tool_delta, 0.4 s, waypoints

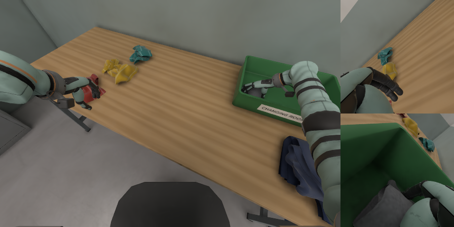R 431 515 452, 0 100 0, -87 0 50, 81, tips 13 -10 103, 17 86 105, 3 94 104. L -249 323 260, 0 100 0, -17 0 -99, 34, tips 13 -16 104, 18 -63 105, 3 -62 105. Base. Head 0 48. Camera 535, 0 84 55, 100 0 0

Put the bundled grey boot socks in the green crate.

R500502501t500500500i500504498m500496501 L500500500t500500500i500500500m500499500 B500500500 E500500
